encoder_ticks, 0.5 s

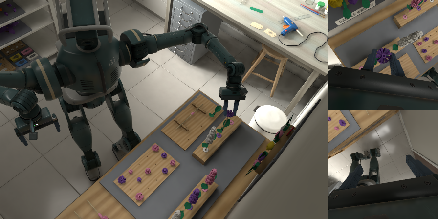R joints -2 122 30 117 -49 97 -141, 313 -314 385, 0 0 -100, 0 -100 0, 110. L joints 117 79 -110 87 -73 67 -22, 519 459 266, 47 -25 -84, -47 -88 0, 33. Torso joints 378. Base. Camera 980 -279 1369, -46 35 -82, 51 85 8
2031,3434,2390,3378,1491,3150,440,110,3382,2944,798,3035,1213,2810,1793,33,378,0,0,2048

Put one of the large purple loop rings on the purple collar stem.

2031,3434,2390,3378,1491,3150,440,110,3267,2962,768,3054,1210,2668,1758,30,378,0,0,2048
